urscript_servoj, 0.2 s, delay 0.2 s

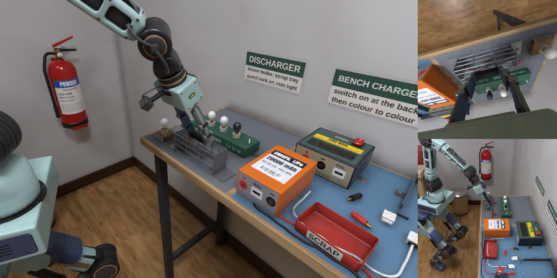R joints 13 2 11 125 19 31 -38, 485 32 89, 39 16 -91, -38 93 0, 59. Torso joints 241. Base. Camera 271 -541 417, 34 80 -49, 92 -38 3
servoj([0.2194, 0.0301, 0.1866, 2.1834, 0.3265, 0.5493, -0.6685])
rq_move(146)
set_torso([0.241])
set_base([0.000, 0.000, 0.0000])

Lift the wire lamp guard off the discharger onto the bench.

rq_move(121)
set_base([0.000, 0.000, -0.0002])
